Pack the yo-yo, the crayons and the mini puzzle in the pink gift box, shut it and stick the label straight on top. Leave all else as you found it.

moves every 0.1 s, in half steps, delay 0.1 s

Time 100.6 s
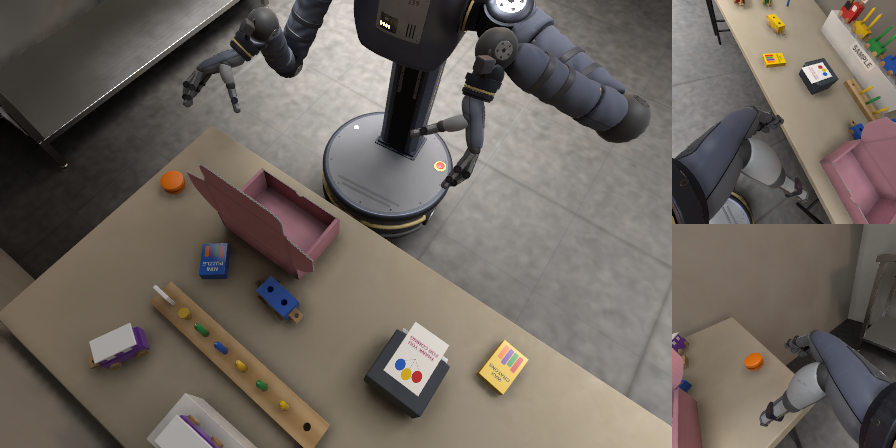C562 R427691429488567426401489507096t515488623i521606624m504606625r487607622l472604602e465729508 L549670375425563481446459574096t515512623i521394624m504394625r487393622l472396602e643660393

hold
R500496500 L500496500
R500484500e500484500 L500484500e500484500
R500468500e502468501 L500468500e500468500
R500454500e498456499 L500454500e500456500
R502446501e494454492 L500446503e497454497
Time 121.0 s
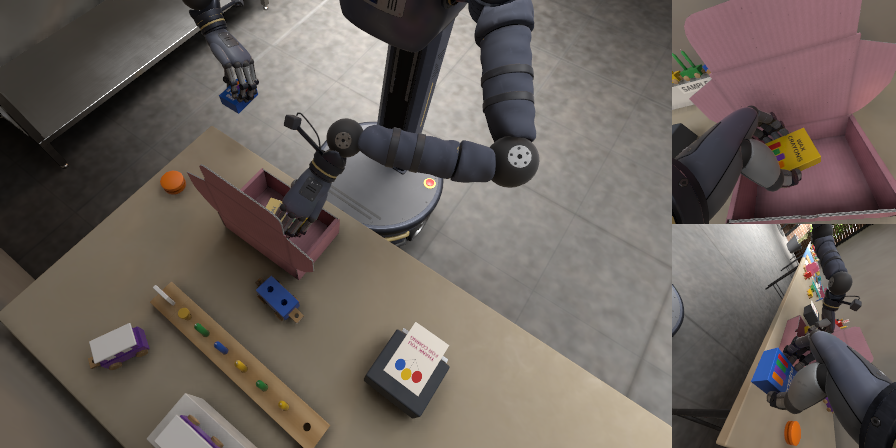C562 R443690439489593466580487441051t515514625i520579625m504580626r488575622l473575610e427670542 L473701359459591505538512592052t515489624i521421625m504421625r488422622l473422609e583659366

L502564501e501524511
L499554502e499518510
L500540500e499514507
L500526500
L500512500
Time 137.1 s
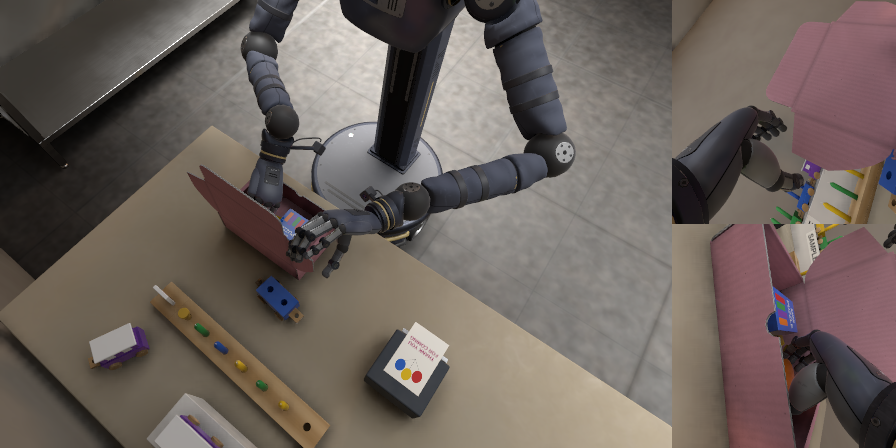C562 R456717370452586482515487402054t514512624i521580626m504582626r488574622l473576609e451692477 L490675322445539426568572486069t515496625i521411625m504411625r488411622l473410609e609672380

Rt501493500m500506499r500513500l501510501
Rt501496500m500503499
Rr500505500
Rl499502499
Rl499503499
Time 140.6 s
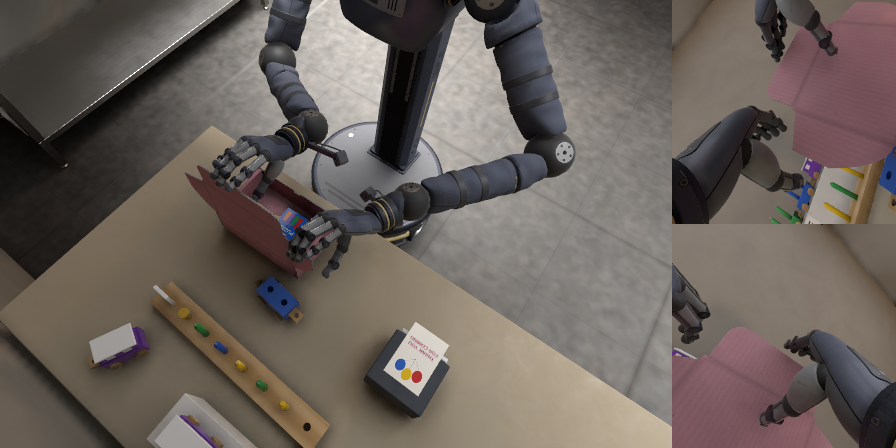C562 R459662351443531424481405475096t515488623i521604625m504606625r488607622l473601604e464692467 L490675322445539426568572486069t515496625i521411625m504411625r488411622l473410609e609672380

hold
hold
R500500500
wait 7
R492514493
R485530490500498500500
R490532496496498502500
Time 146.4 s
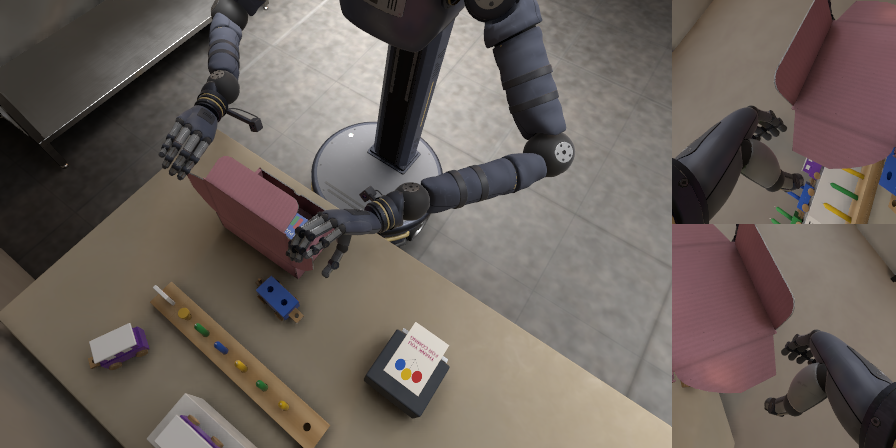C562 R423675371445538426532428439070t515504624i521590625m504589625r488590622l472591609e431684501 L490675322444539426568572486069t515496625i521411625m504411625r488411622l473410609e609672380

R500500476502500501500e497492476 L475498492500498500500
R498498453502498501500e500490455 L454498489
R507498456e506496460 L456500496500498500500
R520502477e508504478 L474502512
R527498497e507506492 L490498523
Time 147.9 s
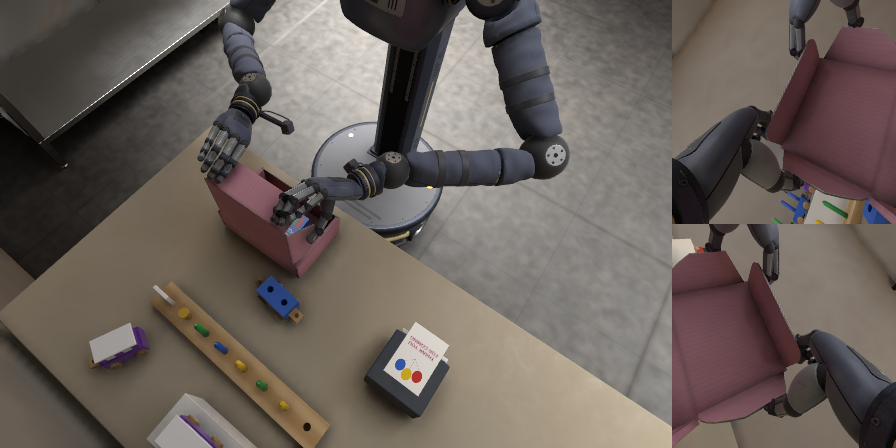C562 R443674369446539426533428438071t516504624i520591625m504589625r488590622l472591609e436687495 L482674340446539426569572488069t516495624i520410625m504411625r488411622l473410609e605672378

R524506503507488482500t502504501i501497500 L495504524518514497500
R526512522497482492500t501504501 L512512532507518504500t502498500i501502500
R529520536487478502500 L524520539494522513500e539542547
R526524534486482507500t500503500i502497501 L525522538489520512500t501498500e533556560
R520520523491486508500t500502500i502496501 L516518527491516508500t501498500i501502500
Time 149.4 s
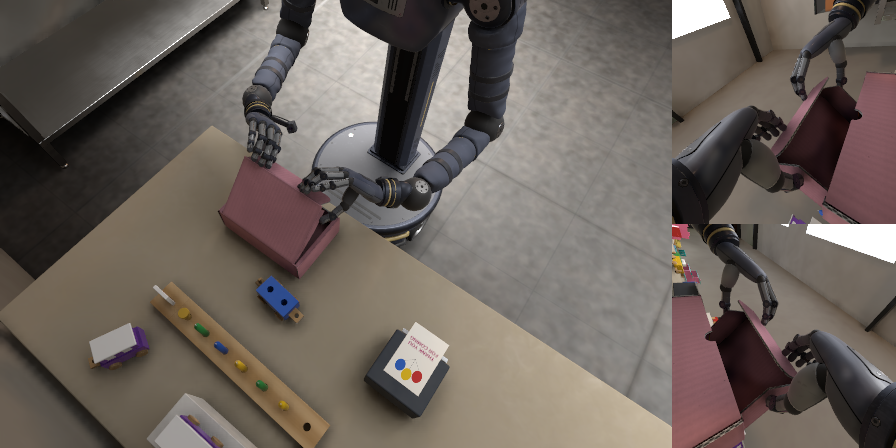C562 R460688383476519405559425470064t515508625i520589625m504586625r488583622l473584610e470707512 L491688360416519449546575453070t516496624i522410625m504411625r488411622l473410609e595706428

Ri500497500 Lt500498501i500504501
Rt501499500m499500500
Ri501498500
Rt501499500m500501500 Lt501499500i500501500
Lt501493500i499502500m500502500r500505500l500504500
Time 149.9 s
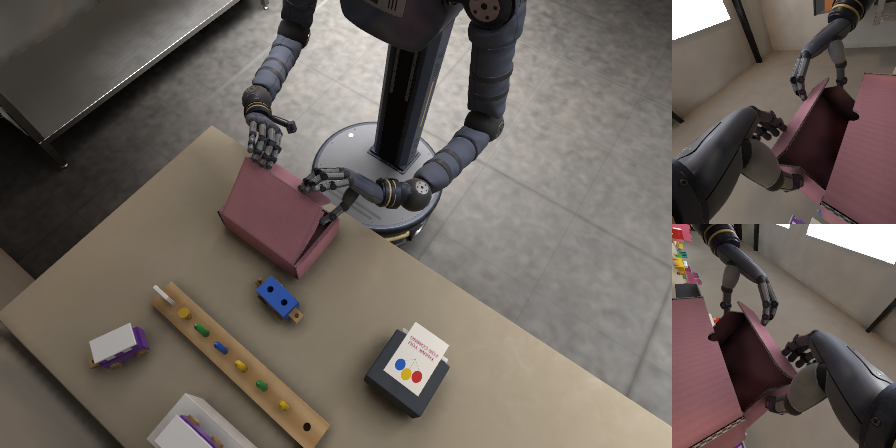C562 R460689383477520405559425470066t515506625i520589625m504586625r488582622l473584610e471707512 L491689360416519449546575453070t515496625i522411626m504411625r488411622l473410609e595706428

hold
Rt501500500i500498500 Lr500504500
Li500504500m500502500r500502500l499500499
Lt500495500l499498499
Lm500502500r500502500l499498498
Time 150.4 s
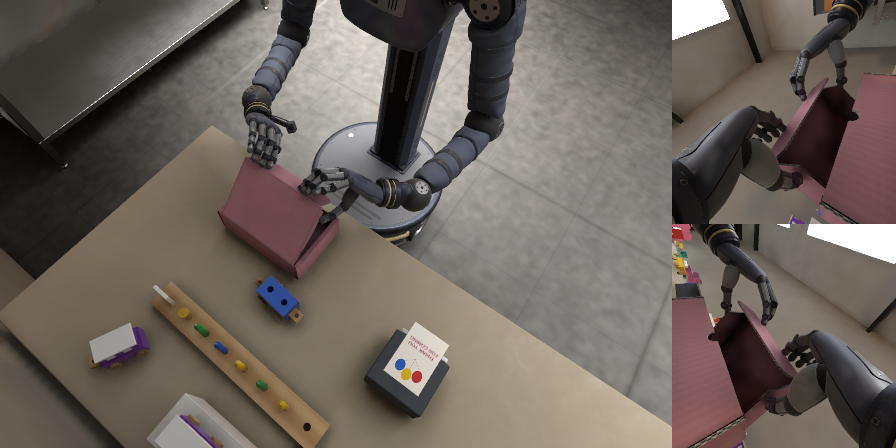C562 R459689383476520405559425470068t515505624i520589625m504587625r488582622l473584610e471707512 L491689360416519449547575453067t515494625i521410626m504413625r488415622l474417611e595706428

R498498499506502500500 Lt500496500l499498498
R501488498515506498500 Lt500498500r500502500
R504478498521510494500 Lt500499500i501503500
R503474500521510494500e317406503 Lt501500500i501502500
R499478502521510494500t500502500e333390485 Lm500499500
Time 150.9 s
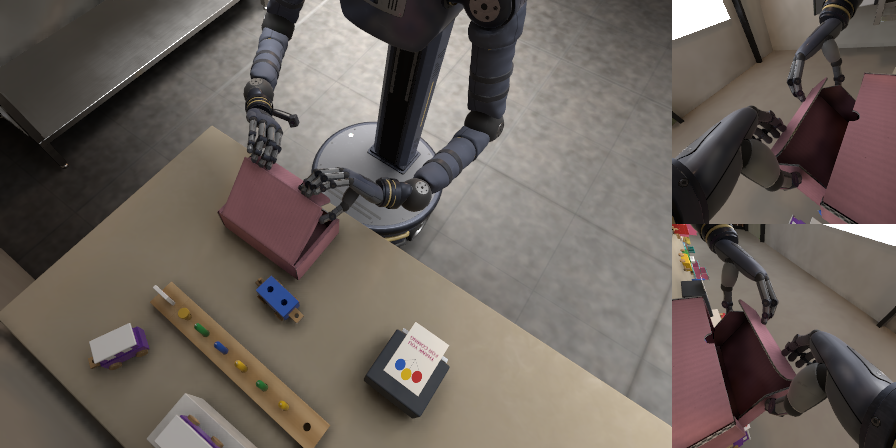C562 R460687383473529408556427461069t515503624i521588625m504587625r488582622l473584610e455701515 L491689360416519449546575453065t514493625i521411626m504414625r488418622l473416609e595706428

R497484503524512494500t500501500i500502500m500502500r500508500l500507499e373396469 Lt501500500
R502482501529514494500e406404455 Li500502500
R503480500535516493500e430414447
R504484498538516493500e452428440 Lt502500500i500502500
R507488495536516495500e470442437
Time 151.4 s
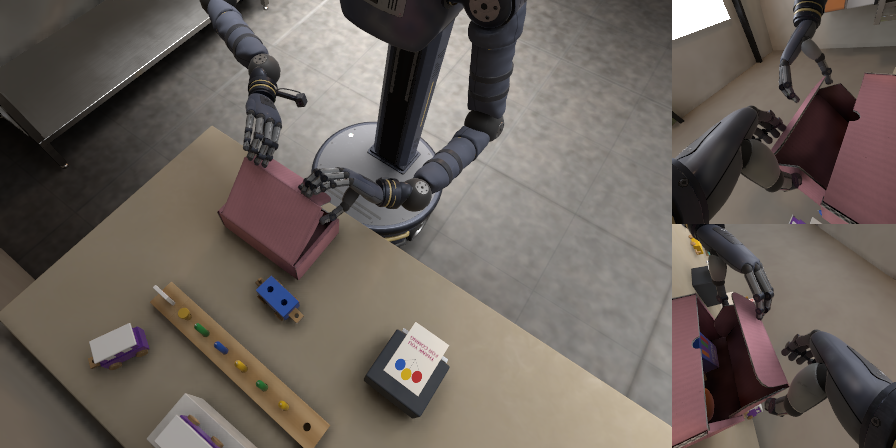C562 R459682384464551422546437438070t515504624i521589625m504589625r488590622l472591609e423675505 L491689360416519448546575453067t513494624i521410625m504414625r488418622l473416609e595706428

R508488494536516495500e481452433
R508486494535516493500e491456431
R507486492535516493500
R507486492536516495500
R507488492536516495500 Lt501499500
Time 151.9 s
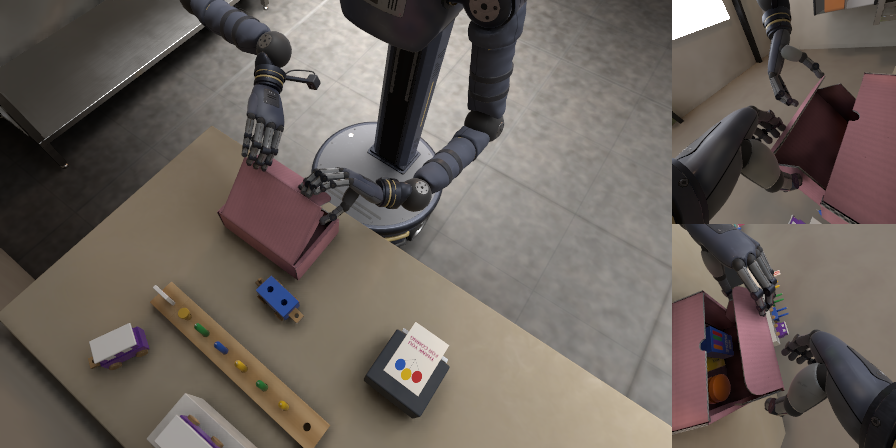C562 R461679384458574448532459415070t515504624i521589625m504589625r488590622l473591608e418662488 L491689360416519449547575453068t514495624i520409625m504414625r488418622l473416609e595706428

R508490488535516493500
R516496479532516488500
R523502467530516484500
R527506460528518480500
R530510460526516480500
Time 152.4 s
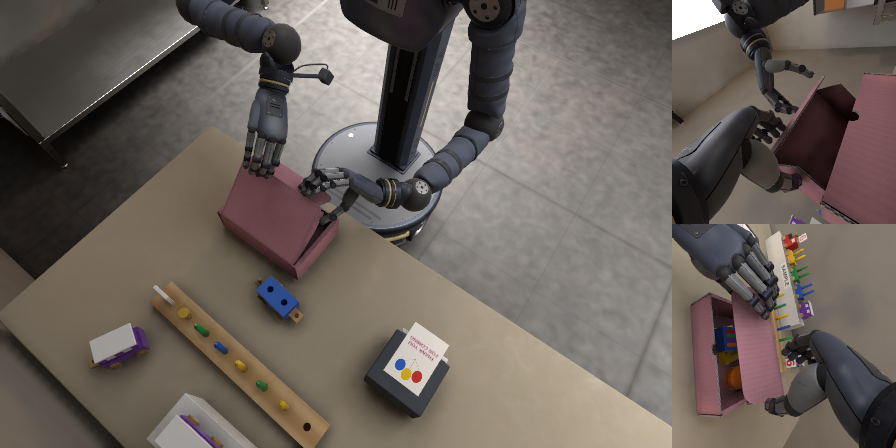C562 R464678380460589481516486402070t515504624i521589625m504589625r488590622l473591608e424655469 L491689360417519448547575453068t514495624i520409625m504414625r488418622l473416609e595706428

R530516462520508486500
R526520470514502491500 L502496491501502496500
R517516483505500494500 L512480468503508487500
R509510492 L513472445504512480500
R506510500498500499500i501499500 L497482436505516473500
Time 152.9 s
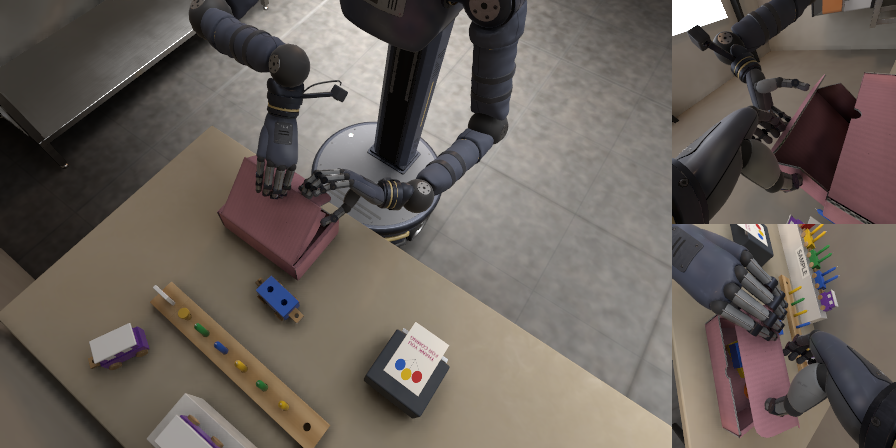C562 R472682373470595499508501400070t515504624i520590625m504589625r488590622l473591608e433654457 L492687358416524451548573452068t514495624i521410625m504413625r488418622l473416609e598704423

R503508503497500497500i502499500 L479498436506518468500t501501500i500500501m500497500r500492500l500493499
R500506503 L469504438506520466500i500499500
R499506504496500499500i502500501 L464508444506520466500
R502506504496500499500 L458514450508520467500t500501500
R502506504496498499500 L449522461508518467500e430454428
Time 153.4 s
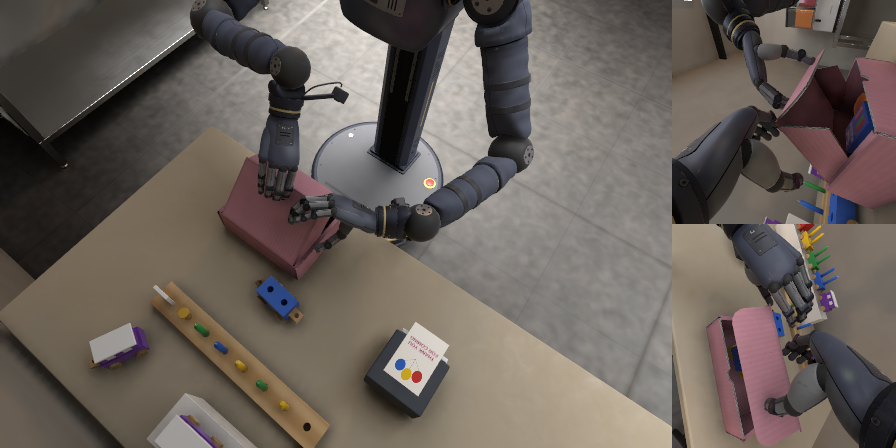C562 R472684373471596496508498400070t515504624i521590625m504589625r488590622l473591608e433656458 L487687342420550467559561447069t515495624i521411626m504411625r488411622l473409608e599689392

R500506503496498499500i501499500 L433530476505518467500
R500508503 L419538490505520467500
R502508504497500497500 L413542496508520467500
R502508504496500499500 L421542500506518468500
Rt500501500 L440538508504514474500
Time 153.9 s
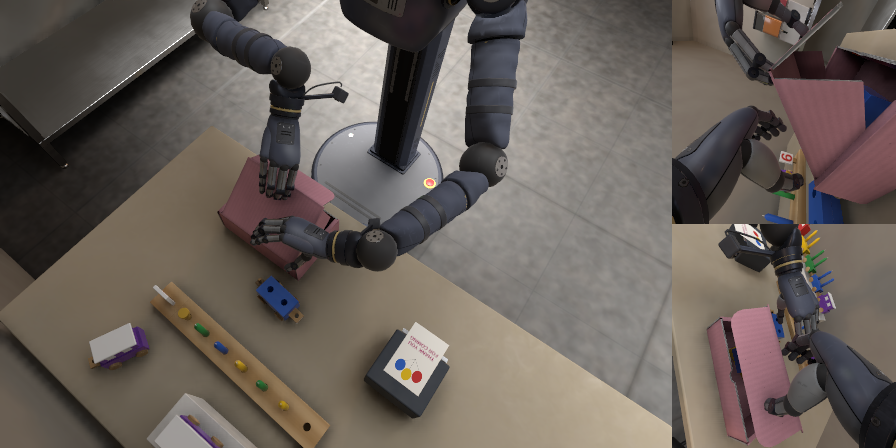C562 R473685373473596493508495400070t515504624i521589626m504589625r488590622l473591608e432658460 L469697336434574485565546439070t515496624i521411625m504411625r488410622l473409608e574677376

R500504503497500500500 L459536517503510481500
R502506501496500499500 L472536523502508486500
R500508500494498498500 L478536526502506489500
R499514502489498498500 L483528522502504491500
R496522502484498497500 L490518515502502494500
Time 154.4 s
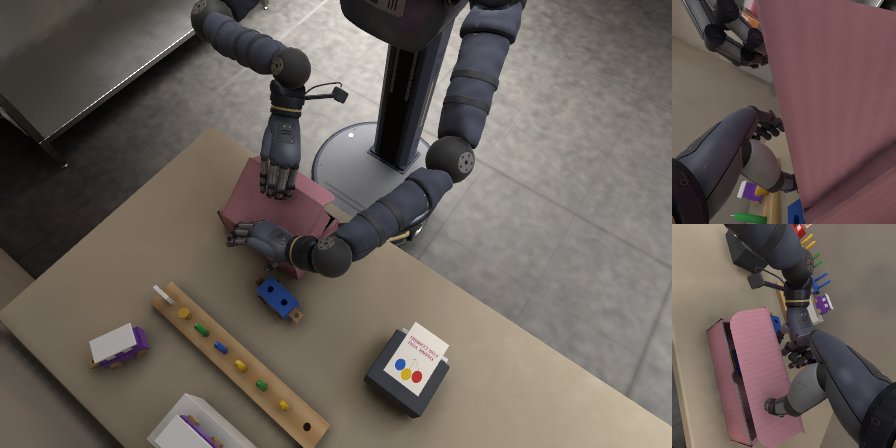C562 R473686374474596489508491401070t515504624i521589626m504589625r488590622l473591608e431659462 L458708341447585494566536434070t515496624i521411625m504411625r488410622l473409608e557671375

R493530499481496497500e488524535 L495506506500502497500
R490534494481496497500 L499502502
R488536492484498497500t501502501
R492538493486498498500i499500500
R496538502482496500500t500504501
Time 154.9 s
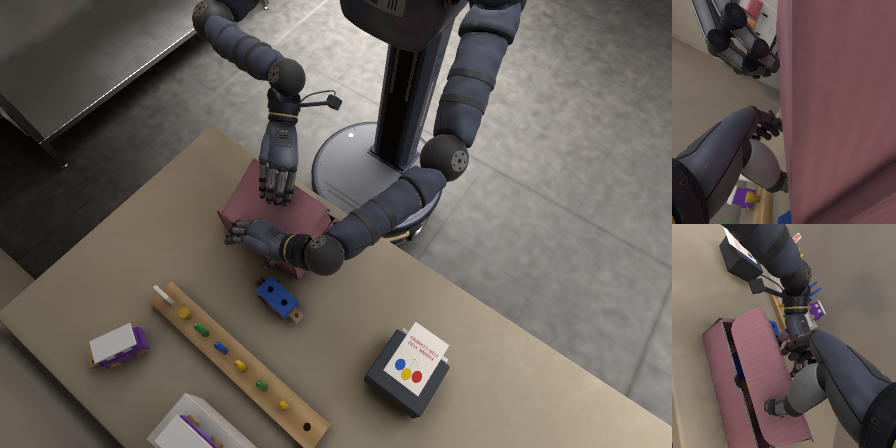C562 R472693372477594474510476404071t515502624i522589626m504589625r488590622l473591608e429666470 L457710343449586495565535433069t515496624i520411625m504411625r488410622l473409608e555670375

R499534507482494500500 Li501499500
R499522507487496499500
Rt498505500
Ri500498500
R497502497 Li501499500
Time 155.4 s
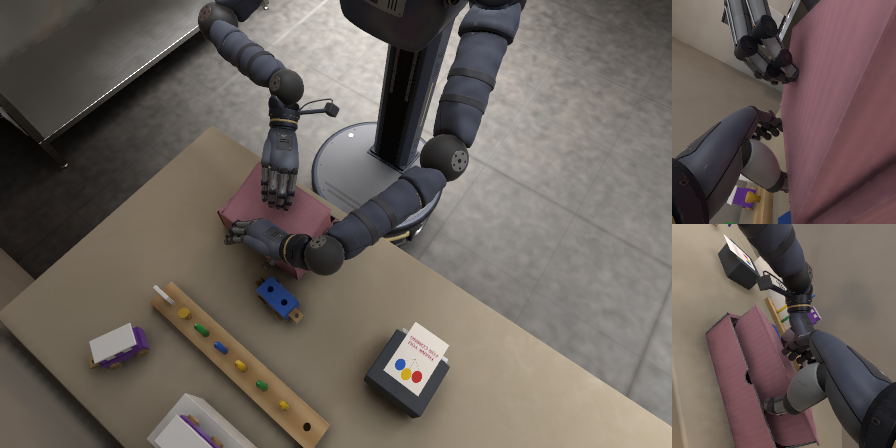C562 R472699373479590463513465407072t517503625i521591625m504589625r488590622l473591608e430672477 L457710343449586495566535433070t515496624i521411625m504411625r488410622l473409608e555670375

R498500499503500500500
R502500504513502498500t497505499i500497500
R506500508521504497500 Li502500500
R509506508528504498500i501495500
R509514508533504502500
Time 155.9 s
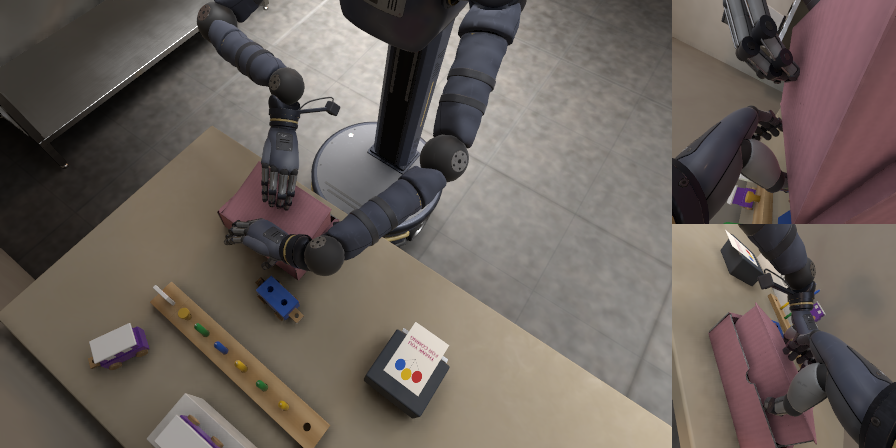C562 R473699374480593470510472405071t516505624i520593625m504589625r488590622l473591608e430670474 L457710343449586495566535433070t515496624i521411625m504411625r488410622l473409608e555670375

R509520505536502505500i502493501
R507520501534502506500i502492501
R506518500530500508500t499501501 Li499500500
R503514500523498507500t501498501i501493501
Rt501497501
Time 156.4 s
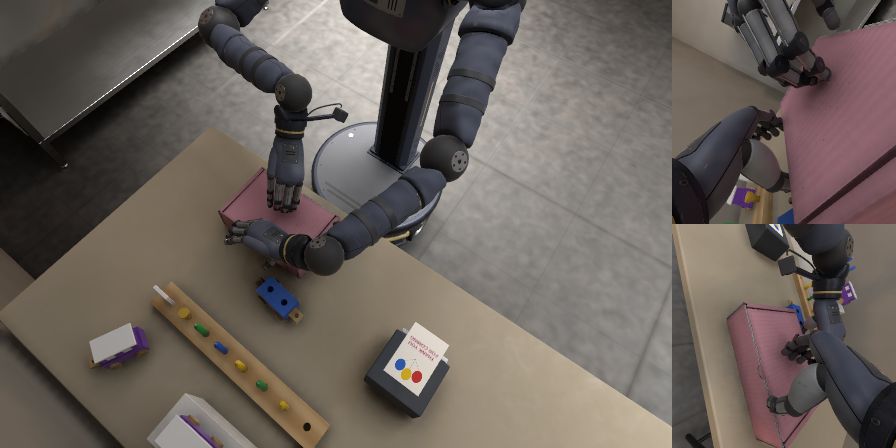C562 R475703376475597499508501400066t513508624i521589625m504589625r488590622l473591608e434665463 L457710343449586495565535433070t515496624i522411625m504411625r488410622l473409608e555670375

R500510503t502497500
hold
L498500499
R496502502i502496500e497490497 L497492495t500493500i500506500m500506500r500506500l500510501
R489480504504496501500 L491468486t500487500i500513500m500512500r500512500l500516501
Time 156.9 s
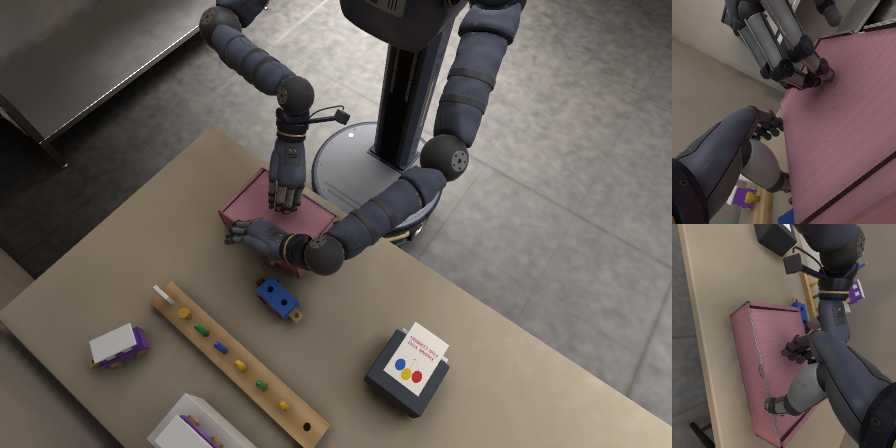C562 R475702376474597502509505400069t515504624i520588626m504589625r488590622l473591608e435664461 L457710343449586495565535433070t515496624i521411625m504411625r488410622l473409608e555670375

R473458503503490503500 L487442481500498500500m500512500r500512500
R451456505500478503500i500502500 L498420485502496501500t500489500i500511500m500512500r500512500l499505500
R431470506502468504500i499504500 L519420487503492505500t500498500i500501500m500501500r500506500l500501500
R423480507502466504500 L550450482504482511500t500502500i500501500m500501500r500501500l500501500
R423486507502466504500 L575486478507472517500t500501500i499500500m500501500r500501500
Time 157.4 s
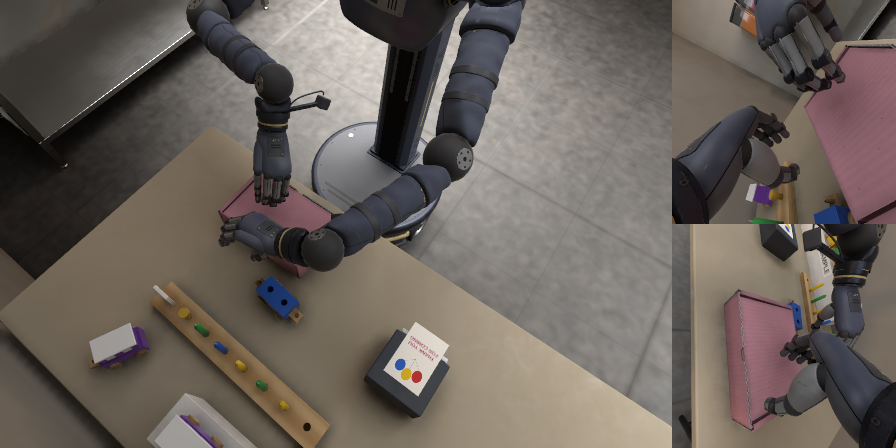C562 R465695377471596500523507403069t515504624i522587626m504589625r488590622l473591608e428658465 L456695339448585494567536435041t515481624i521425625m504425625r488426622l473424609e557665372

R423486507502464504500 L586506474507468519500t500494499i499505499m500504499e612558521
R423486507502464504500 L588510476507468519500t500495500i500503500m500503500
R420488510502466504500 L585512476507470519500t500494500i500503500
R423490510500466503500 L583510477507470519500t500501501i500499501
R434490506500470503500 L582512476507468519500t500501500i500500501
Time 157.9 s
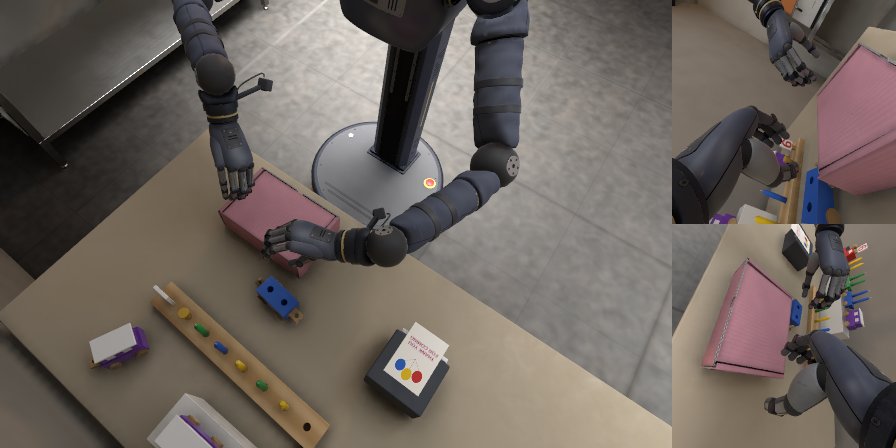C562 R444692378469595493553511416069t515504624i521589626m504589625r488590622l473591608e419652475 L478694333438576483575551457036t515478624i521428625m504427625r488427622l473425609e585677377

R451492505500478503500 L582512476507468519500t500501500i501500500
R475496502500488503500 L583512474507470519500i500501500
R492500501 L583512477507470519500
L581512477507470519500e548532560
L581512477506468518500e537532564
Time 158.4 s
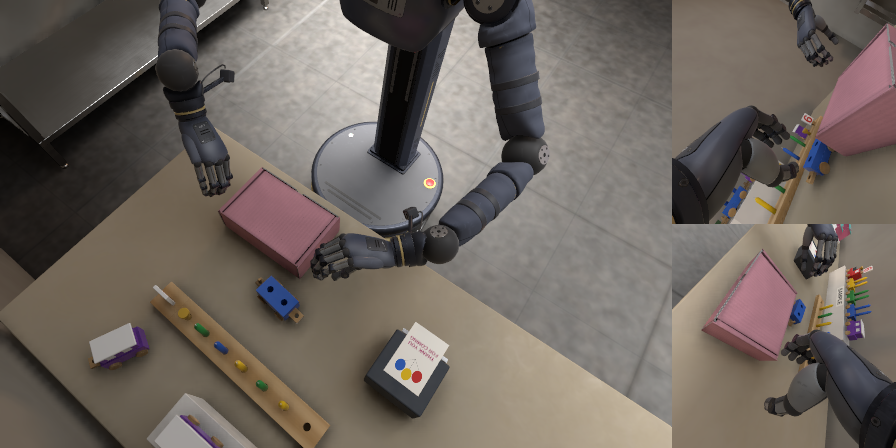C562 R433690379469594488566512426069t515504624i521589626m504589625r488590622l473591608e417650478 L500696326432566468573567483036t515479624i521428626m504427625r488427622l473425609e605685390

L581512477506468518500
L582510476507470519500
L580512475507470519500
L579512476508468518500
L579510476508468518500
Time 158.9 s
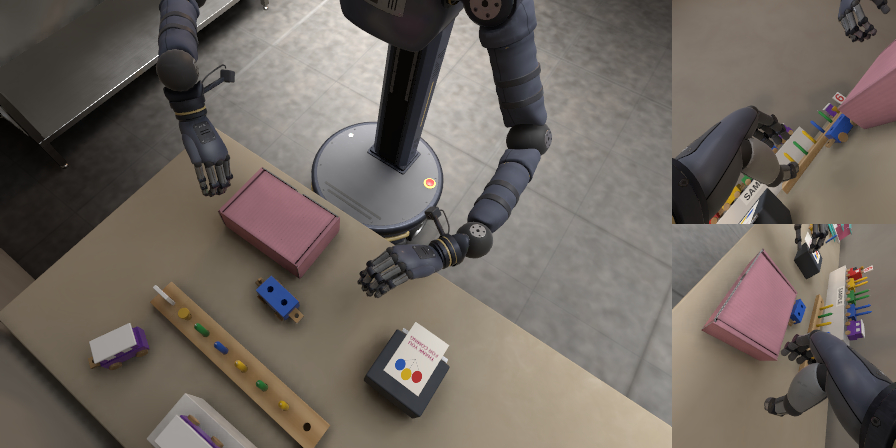C562 R433690379469594488566512426069t515504624i521589626m504589625r488590622l473591608e417650478 L522698319432556452561579507036t515479624i521428626m504427625r488427622l473425609e613692407

L579508476506470518500
L579510476506468518500e481530555
L579512476507468519500
L578512475507468519500
L567512471507472517500
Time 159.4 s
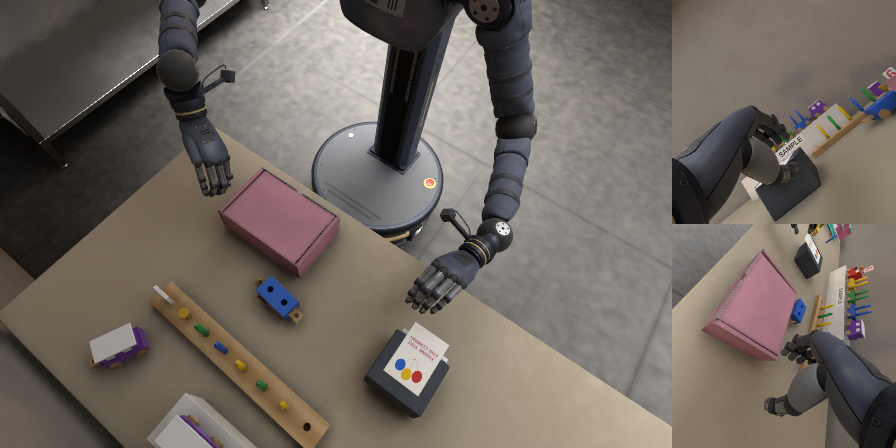C562 R433690379469594488566512426069t515504624i521589626m504589625r488590622l473591608e417650478 L544701312440549437541587527036t515479624i521428626m504427625r488427622l473425609e610699421

L536516462504480511500
L507516458502486507500
L495510472
hold
hold
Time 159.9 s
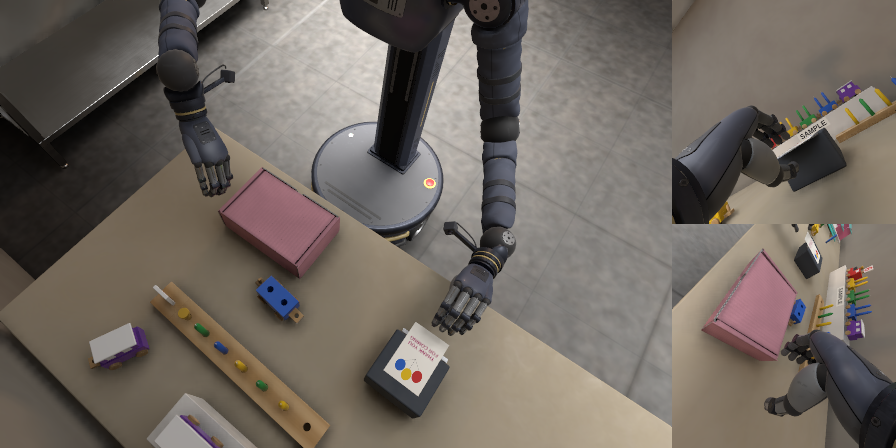C562 R433690379469594488566512426069t515504624i521589626m504589625r488590622l473591608e417650478 L553704303446545429527589536036t515479624i521428626m504427625r488427622l473425609e603702421

R502498501
hold
Lt500498500i500503500m500502500r500502500l500502500
L492502491t500495500i500506500m500505500r500505500l500505500
L483504477i500507500m500505500r500505500
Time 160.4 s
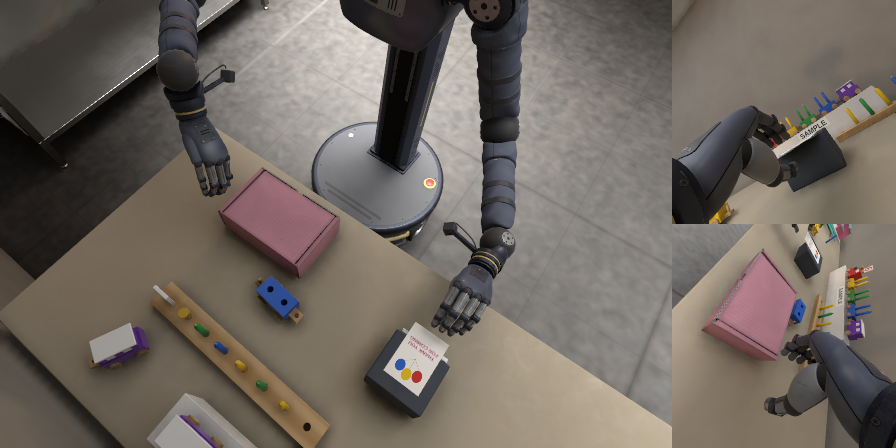C562 R433690379469594488566512426069t515504624i521589626m504589625r488590622l473591608e417650478 L553704303447545429527589536035t515479624i521428626m504428625r488427622l473425609e603702421

L475504468t500496500i500507500m500505500r500505500l500505500
L474502466t500496500i500507500m500505500r500505500l500505500
L482500479t500496500i500507500m500505500r500505500l500505500
L494498492t500496500i500507499m500505500r500505500l500505500
Lt500496500i500507499m500505500r500505500l500505500
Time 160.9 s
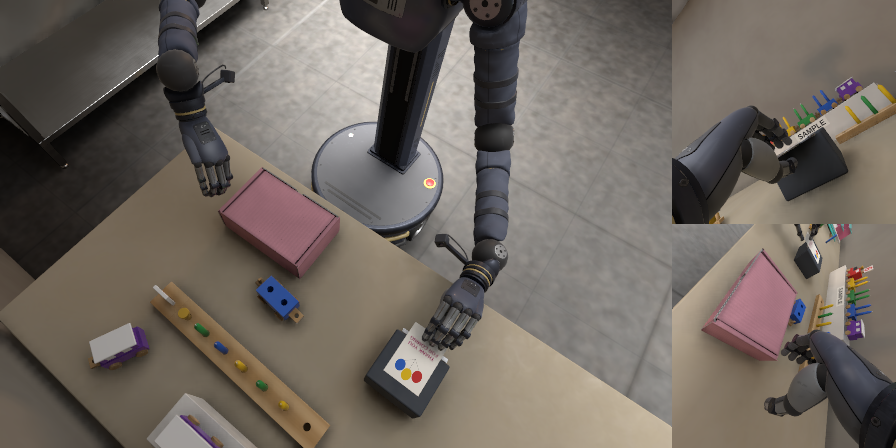C562 R433690379469594488566512426069t515504624i521589626m504589625r488590622l473591608e417650478 L548705296446545429527589536019t515472624i521439626m504436625r488435622l473433609e598702414

Lt500496500i500506500m500505500r500505500l500505500
Lt500495500i500505500m500505500r500505500l500505500
Lt500495500i500499500m500505500r500505500l500505500
Lt500495500i500499499m500505500r500505500l500505500
Lt499495500m500505500r500506500l500505500
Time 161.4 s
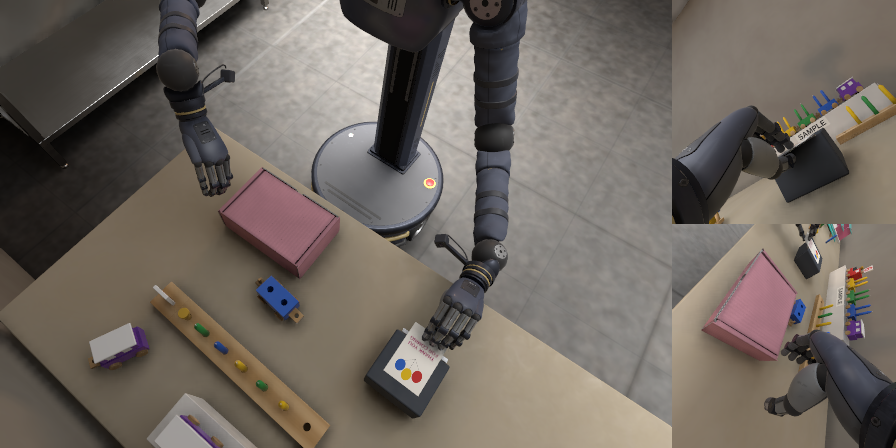C562 R433690379469594488566512426069t515504624i521589626m504589625r488590622l473591608e417650478 L548705296447545429527589536006t516466624i521446626m504443625r488443622l473441609e598702414

Lt499495500m500501500l500505500
Lt500495500
Lt500497499i500501500m500503499l500504500
Lt501493497i500503499m500505498r500502499
Lt501490495i500505498m501506497r500503498
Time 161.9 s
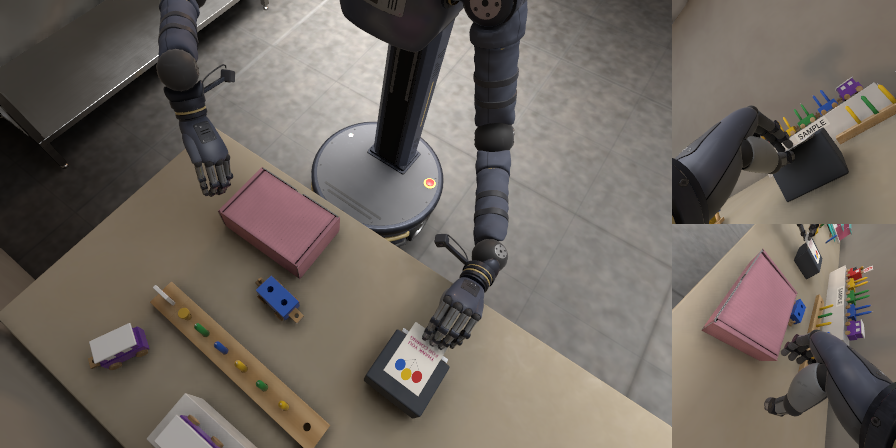C562 R433690379469594488566512426069t515504624i521589626m504589625r488590622l473591608e417650478 L548705296447545429527589536002t515461625i521444625m504445626r488447623l473447609e598702414

Lt501489496i500505498
hold
hold
L500484503
L505456507m500506498
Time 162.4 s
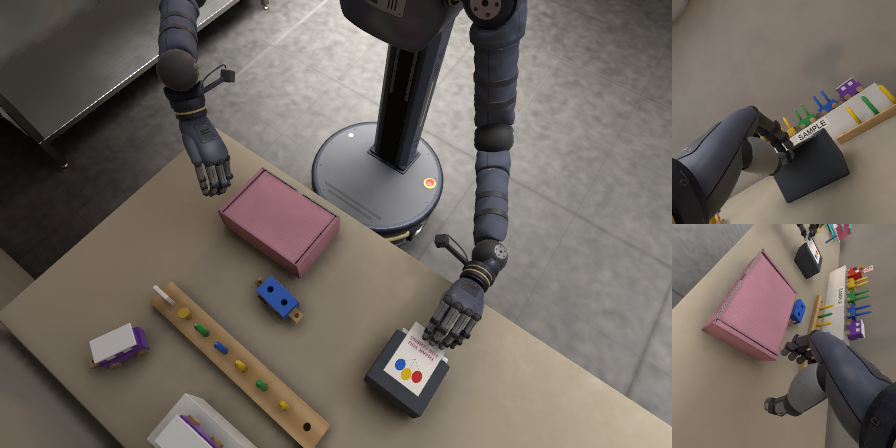C562 R433690379469594488566512426069t515504624i521589626m504589625r488590622l473591608e417650478 L548704296447545428527589536000t515459624i521446625m504446626r487448622l473449609e598702414

L511428512m500505498
L512410516e573470495
L488422535
L457446555
L432472568
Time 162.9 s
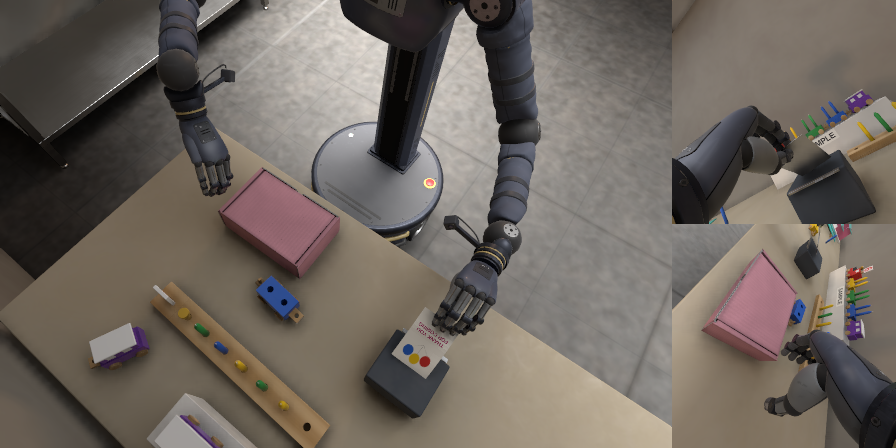C562 R433690379469594488566512426069t515504624i521589626m504589625r488590622l473591608e417650478 L548687300447546429527589536000t515458623i521446625m504448625r488450621l473449609e613696414

L420488574
L416498575
L416500575
L416500575e487508502
L416498575e479512500
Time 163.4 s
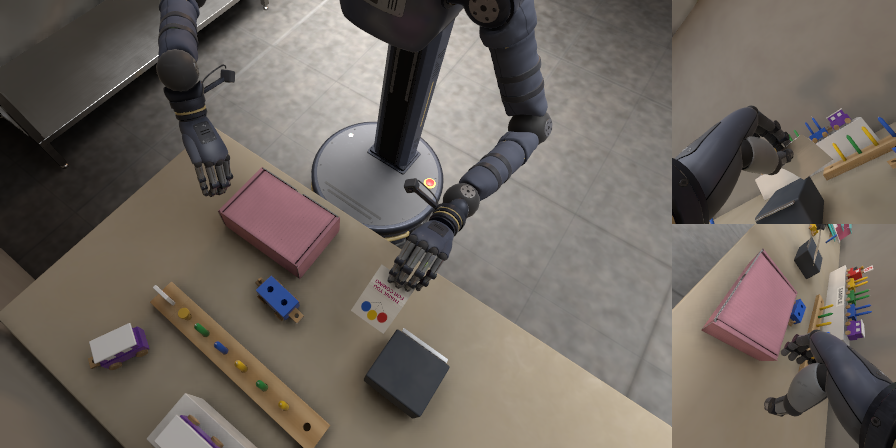C562 R433690379469594488566512426069t515504624i521589626m504589625r488590622l473591608e417650478 L527684320447546429527589536000t515458623i521446625m504448625r488450621l473449609e617695417

L416498575e465520504
L416500575e454524510
L414500574e446526514
L414500574500500500500e438528520
L416500575t502493498i499505499m500503499e432530526
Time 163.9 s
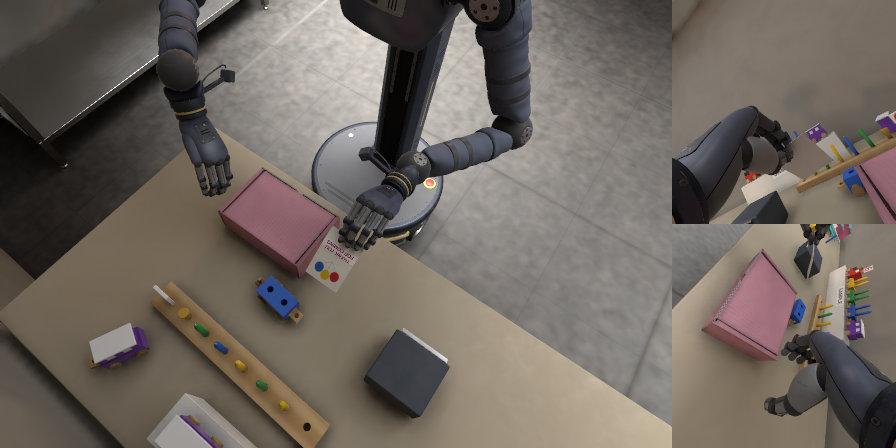C562 R433690379469594488566512426069t515504624i521589626m504589625r488590622l473591608e417650478 L504684340447545428527589536000t515458623i521446625m504448625r488450621l473449609e607700419

L416500575e429528533
L416498575e425524538
L416498575500500500500t502492497i500506497l500501500e428516530
L424500569e444506504
L437500557e459500480
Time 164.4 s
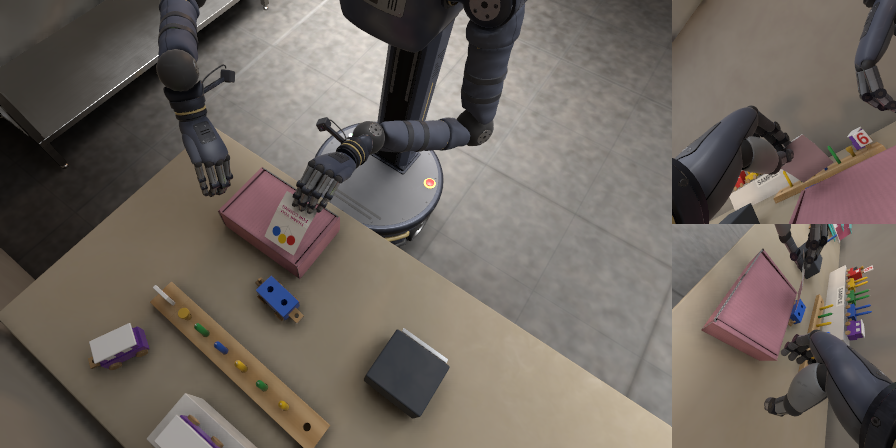C562 R433690379469594488566512426069t515504624i521589626m504589625r488590622l473591608e417650478 L482683360447545428527589536000t515458624i521447625m504448625r488450621l473449609e587707427

L461500535e474498478
L485500514
hold
L500500500
L500502500
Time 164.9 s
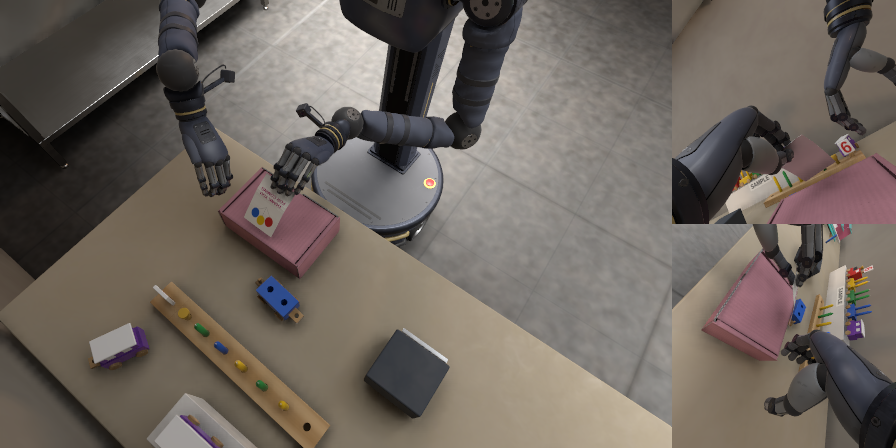C562 R433690379469594488566512426069t515504624i521589626m504589625r488590622l473591608e417650478 L472683368447545428527589537000t516458623i521447624m504448625r488450621l473450609e581707424

R505502494 L500516500e508498491
R515504486 L502536501e515496492
R527504478 L506546505e517498502
R534504474 L512546511
R536506471 L512540516
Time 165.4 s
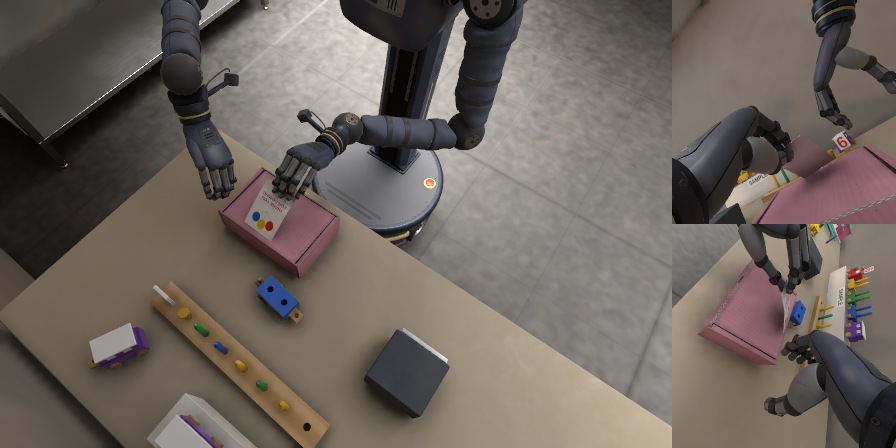C562 R436691377469594488566512426069t515504624i521589626m504589625r488590622l473591608e418650475 L473690368447545428527589537000t516458623i521447624m504448626r488450621l473450609e583707424

R536506471 L512536516
R529506475 L511532515
R523504480 L511528512
R516502488e507494482 L506518508
L502506504i499506498m500504498
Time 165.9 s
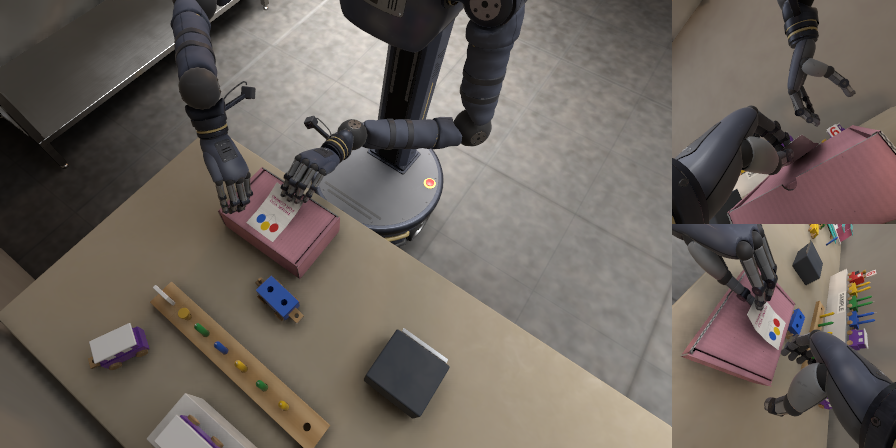C562 R444692370469594488566512426069t515504624i521589626m504589625r488590622l473591608e423651468 L476699372447545428527589537000t516458623i521447624m504448626r488450621l473450609e588707427

R500500500500500500500
R499500502
L500500500t501493498i500505499
R515506492 Lt501497499i500502499m500501499
R533516481 Lt500501500i500499500m500499500
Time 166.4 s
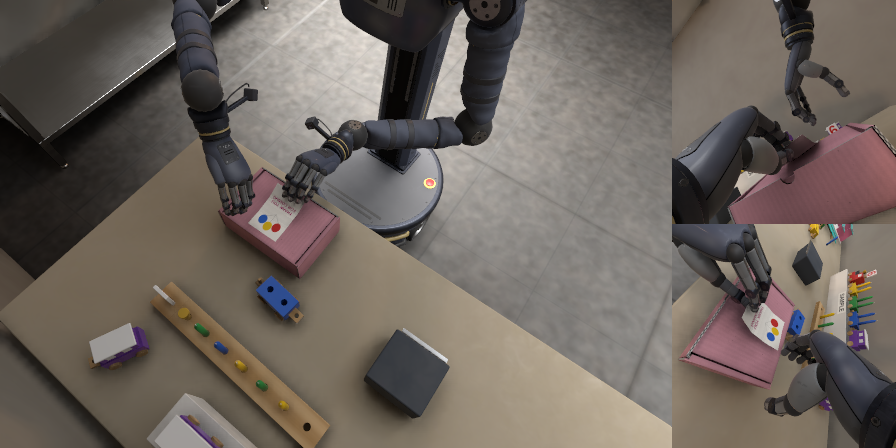C562 R445692369469594488566512426069t515504624i521589626m504589625r488590622l473591608e423650467 L476700373447545428527589537000t515458624i521447625m504448625r488450621l473450609e588707427

R546524471 Lt500502500i500498500m500498500r500498500l500498500
R550528470 Lt500503500i500497500m500497500r500496500l500496500
R538532478 Lt500504500i500496500m500496500r500495500l500495500
R520532489 Lt500507500i500495500m500492500r500491501l500491500
R505530497 Lt500508500i500495500r500492501l500489500
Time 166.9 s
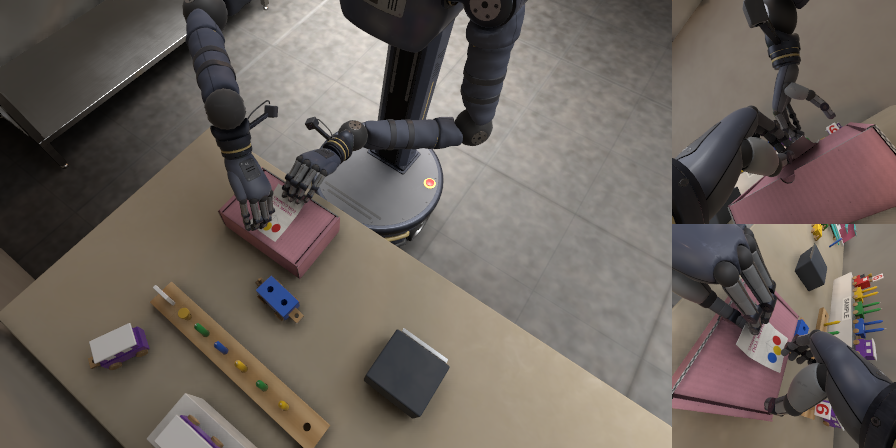C562 R456699363469594488566512426069t515504624i521589626m504589625r488590622l473591608e430653460 L476700372447545428527589537002t515462624i521444625m504445625r488446621l473447609e588707427

R500530500 Lt500508500r500494501l499491500
R497528503i500502500 Lt500506500r500497500
R495528503 Lt500503500
Ri501505500 L503502503
Ri502506500 L508500509t500500501
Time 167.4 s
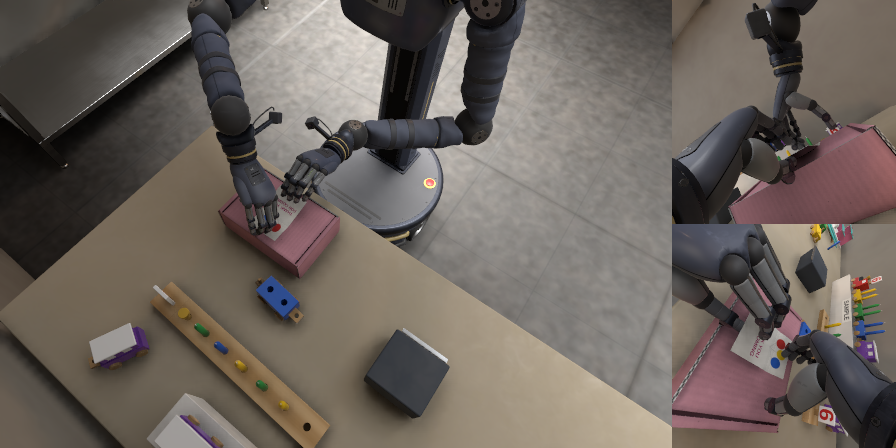C562 R457702362470594485566509426068t515504624i520586625m504589625r488590622l473591608e431655460 L476700373447545428527589536018t515472624i521439625m504438625r488438621l472436609e588707427

L511500515
Ri503507501 L513500519t499498500
Ri503507501 L512500516t499497500
Ri503507501 L509502511t500497500
Ri503508500 L508504509
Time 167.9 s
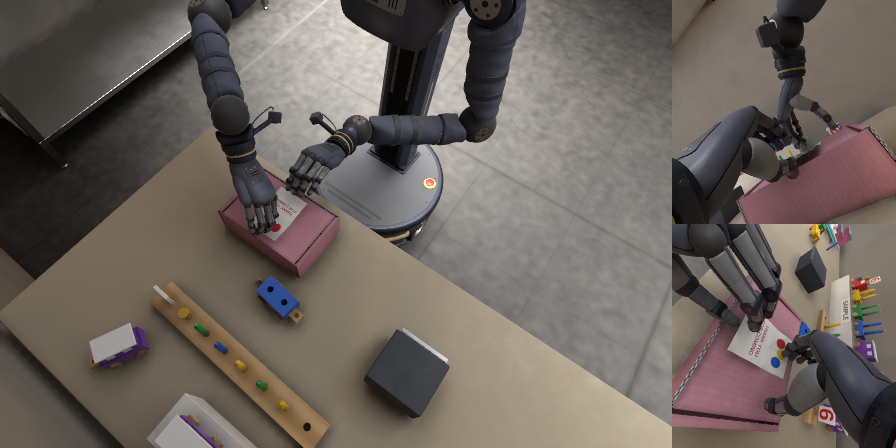C562 R457702362471594485566509426068t515504624i520587625m504589625r488590622l473591608e430656461 L479699377447545428527589536017t515471625i521439625m504438625r488438621l472436609e591707429

Ri504508500 L509502511
Ri504509500 L506500505
L503502500
R497526500i504510499
hold
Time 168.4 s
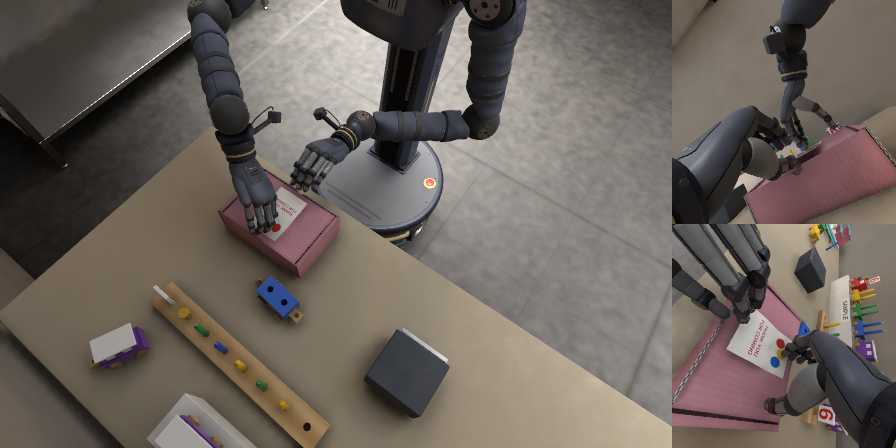C562 R457701362471594485566509426069t515504624i520587626m504589625r488590622l473591608e430656461 L481699380447545428527589536015t515469625i521439625m504438625r488438621l472436609e593707431

Ri504510499
Ri504510499
Ri504511499 L497504495
L497504492
L497504492
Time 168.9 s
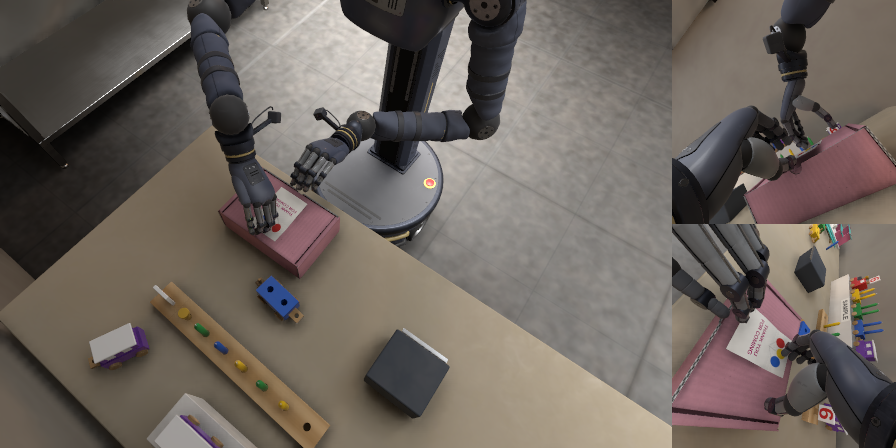C562 R457701362471594485566509425069t515504624i521588625m504589625r488590622l473591608e430656461 L481700380447545428527589536015t515469625i521439625m504438625r488438621l472436609e593707431

hold
Ri504511500
hold
Ri504512499 L501502496
R500508503 L516498509
R503488508 L534492525
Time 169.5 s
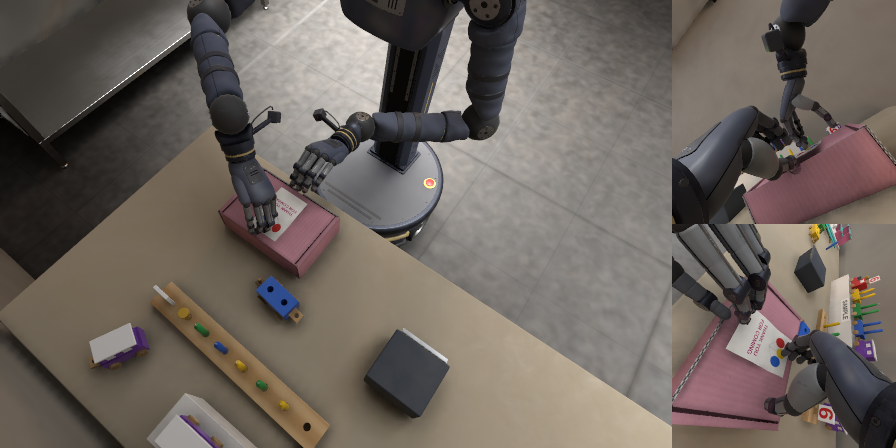C562 R457701362471594485566509425069t515504624i521588626m504589625r488590622l473591608e430656461 L481700379447545428527589536015t515469625i521439625m504438625r488438621l472436609e593707431

R520482523i504509499 L559480527
R533484542i499498500e481490518 L579468521
R527504539i497491501e486500519 L589462514
R513522519i496490501 L588462508
R502524504 L577468503
